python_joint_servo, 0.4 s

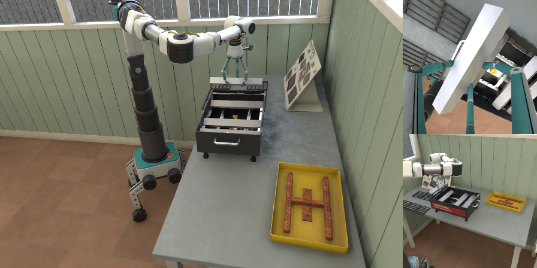R joints 65 73 -67 101 -98 90 -34, 461 -373 218, 1 0 -100, -49 -87 -1, 67, tips 0 -48 199, 31 19 199, -30 19 198. Torso joints 457. Base. Camera -67 -1710 908, 19 80 -57, 95 -29 -9
arm.servo_j([1.131, 1.268, -1.169, 1.768, -1.708, 1.565, -0.586])
arm.gripper.move(0.067)
arm.move_thumb(0.000, -0.048, 0.199)
arm.move_index(0.031, 0.019, 0.199)
arm.move_middle(-0.030, 0.019, 0.198)
torso.move(0.457)
base.move(0.000, 0.000, 0.000)

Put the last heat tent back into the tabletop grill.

arm.servo_j([1.025, 1.540, -1.176, 1.731, -1.618, 1.417, -0.869])
arm.gripper.move(0.052)
arm.move_thumb(0.000, -0.025, 0.196)
arm.move_index(0.027, 0.003, 0.197)
arm.move_middle(-0.025, 0.002, 0.195)
